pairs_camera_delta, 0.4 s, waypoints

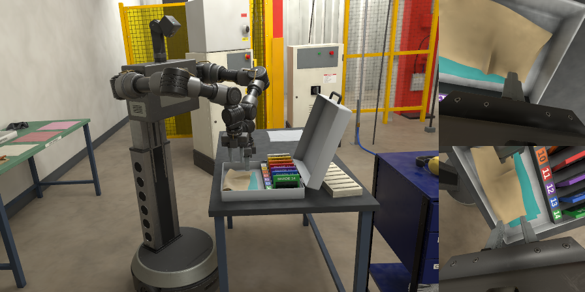R 76 59 1463, 9 89 44, 97 1 -23, 35. L 139 109 1652, 7 95 31, 5 -32 95, 0. Base. Camera 662, -6 -95 -31

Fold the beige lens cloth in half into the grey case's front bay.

R: position x=+0 y=+0 z=+0 | L: position x=+0 y=+17 z=+5 rotation rx=-0.2 ry=+0.0 rz=+0.0 | base forward=+0 left=+0 turn_left=+0.0
